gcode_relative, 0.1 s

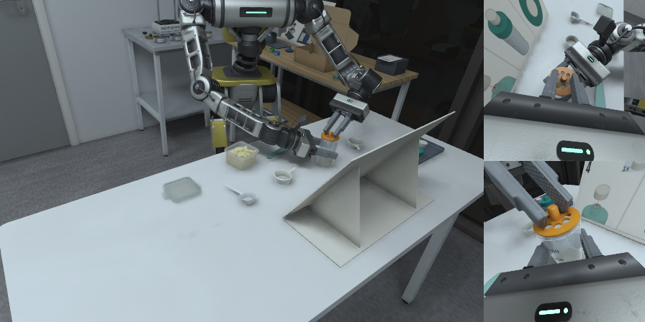R 501 174 51, 18 95 -26, 98 -19 0, 54. L 498 165 117, 39 -68 -63, -87 -50 0, 25. Base. Camera 1346 -330 602, -81 20 -55, 21 98 4

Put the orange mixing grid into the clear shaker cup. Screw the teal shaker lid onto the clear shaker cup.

T1 G91 G1 X0.0 Y0.0 Z0.0 A0.0 B0.0 C0.0 S48.0
T2 G91 G1 X0.0 Y0.0 Z0.0 A0.0 B0.0 C0.0 S36.4
